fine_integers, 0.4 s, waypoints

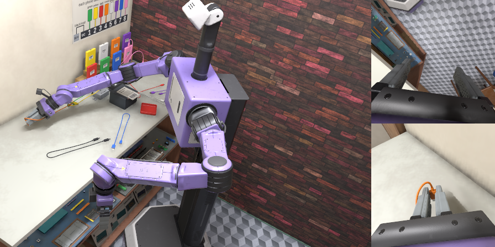R 742 -266 63, 78 24 -57, 30 -95 0, 15. L 450 421 199, 0 0 -100, 0 100 0, 94. Base. Camera 549 1214 1215, -30 -75 -59, -95 24 18
74240,-26636,6264,-26394,-4032,-13754,1495,45009,42064,19924,3,-31416,0,9400,0,0,0

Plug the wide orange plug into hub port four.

74335,-26549,6254,-26397,-4009,-13770,0,45003,42034,19938,3,-31414,5,9400,13,0,5
